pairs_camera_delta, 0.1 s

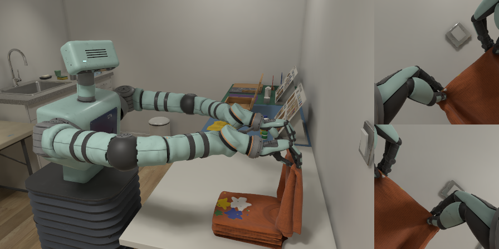R 308 111 805, 67 71 22, 72 -55 -42, 1, tips 14 30 105, 18 43 106, 3 43 107. L 345 60 936, 60 80 -2, -72 55 43, 0, tips 14 -29 105, 18 -42 106, 3 -40 106. Base. Camera 690, -3 -94 -35

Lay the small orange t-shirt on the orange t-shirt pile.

R: position x=-10 y=+9 z=+6 rotation rx=+0.3 ry=+0.6 rz=-0.2 grip=-1 thumb thumb_x=+2 thumb_y=+32 thumb_z=-16 index index_x=-2 index_y=-22 index_z=-12 middle middle_x=+2 middle_y=-11 middle_z=-7 | L: position x=-9 y=+9 z=+7 rotation rx=+0.0 ry=+0.5 rz=+0.2 thumb thumb_x=+3 thumb_y=-32 thumb_z=-16 index index_x=-3 index_y=+21 index_z=-11 middle middle_x=+2 middle_y=+12 middle_z=-8 | base forward=+0 left=+0 turn_left=+0.0
